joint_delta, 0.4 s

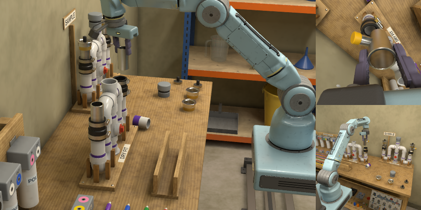R joints -4 42 -9 50 -37 115 77, 664 -8 319, -10 -8 -99, -89 46 5, 36. Torso joints 445. Base. Camera 317 1651 903, 11 -90 -42, -99 -14 3

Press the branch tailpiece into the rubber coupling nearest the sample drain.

R483520454475502529639486 B500500500
